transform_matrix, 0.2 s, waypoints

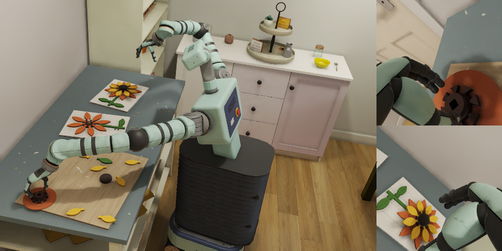R 516 -111 299, 0 0 -100, 100 0 0, 81, tips 13 -10 103, 18 89 104, 3 90 105. L 580 733 51, 1 1 -100, -55 -83 -1, 41, tips 13 -13 104, 17 -66 105, 3 -67 105. Base. Camera -250 1630 1173, 23 -80 -56, -94 -34 10
right matrix: 0.000 1.000 -0.004 0.516 1.000 0.000 0.000 -0.111 0.000 -0.004 -1.000 0.299; gripper: 0.081; thumb: 0.013 -0.010 0.103; index: 0.018 0.089 0.104; middle: 0.003 0.090 0.105
left matrix: 0.832 -0.555 0.007 0.580 -0.555 -0.832 0.012 0.733 -0.001 -0.014 -1.000 0.051; gripper: 0.041; thumb: 0.013 -0.013 0.104; index: 0.017 -0.066 0.105; middle: 0.003 -0.067 0.105
base: 0.000 0.000 0.000

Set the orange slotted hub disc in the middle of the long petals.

right matrix: 0.001 1.000 -0.002 0.516 1.000 -0.001 0.000 -0.111 0.000 -0.002 -1.000 0.299
left matrix: 0.828 -0.560 0.007 0.581 -0.560 -0.828 0.012 0.731 -0.001 -0.014 -1.000 0.052; gripper: 0.042; thumb: 0.013 -0.012 0.104
